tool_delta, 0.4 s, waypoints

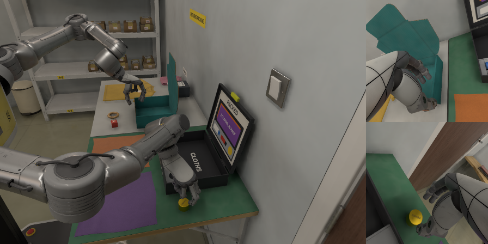R 20 623 535, 0 100 0, 67 0 -74, 58, tips 13 14 134, 25 88 136, 7 88 136, -11 43 72. L -214 501 977, 0 100 0, -74 0 -68, 43, tips 14 -21 134, 25 -81 136, 7 -81 135, -11 -44 71. Base. Camera 701, 1 53 85, 100 -2 0

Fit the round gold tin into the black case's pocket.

R499498550t500500500i500500500r500499499 L500500500500500500501t500500500i500501500m500499500r500500500 B500500500
